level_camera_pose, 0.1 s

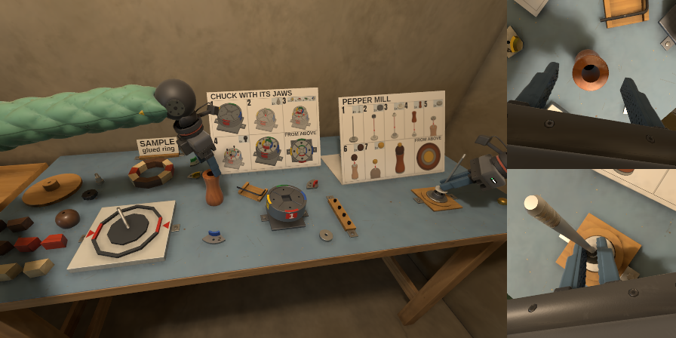R 598 440 519, -50 79 37, 60 0 80, 15. L -131 361 515, 21 97 16, 62 0 -79, 78. Base. Head 12 36. Camera 1354, 0 59 81, 100 0 0
R650610380450579537560500580015 L467590379521597516562500421078 B500500500 E500500

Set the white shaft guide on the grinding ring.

R650613380450579537560500580000
